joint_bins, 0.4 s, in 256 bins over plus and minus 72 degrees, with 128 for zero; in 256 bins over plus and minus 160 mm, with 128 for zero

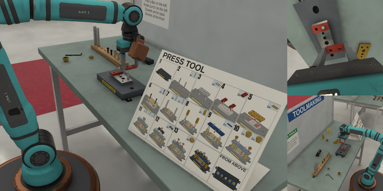R joints 33 -15 113 0 82 82, 431 -236 976, 1 0 -100, 91 -42 1, 56. Base. Camera -460 -871 1418, 74 47 -48, 54 -84 3

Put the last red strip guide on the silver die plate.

130 126 131 128 128 125 104 128 128 128
